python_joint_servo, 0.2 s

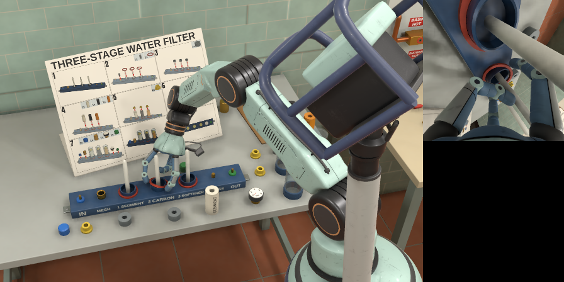R joints 34 55 75 39 68 -138, 507 -204 40, 9 58 -81, 13 80 59, 57, tips 0 27 101, 36 20 149, -36 20 149. Torso joints 290. Base. Camera -3 930 1266, 23 -72 -65, -95 -30 1
arm.servo_j([0.599, 0.965, 1.305, 0.684, 1.183, -2.414])
arm.gripper.move(0.057)
arm.move_thumb(0.000, 0.027, 0.101)
arm.move_index(0.036, 0.020, 0.149)
arm.move_middle(-0.036, 0.020, 0.149)
torso.move(0.290)
base.move(0.000, 0.000, 0.000)

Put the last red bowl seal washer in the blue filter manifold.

arm.servo_j([0.586, 0.956, 1.322, 0.674, 1.159, -2.406])
arm.gripper.move(0.076)
arm.move_thumb(0.000, 0.030, 0.098)
arm.move_index(0.049, 0.027, 0.149)
arm.move_middle(-0.049, 0.026, 0.149)
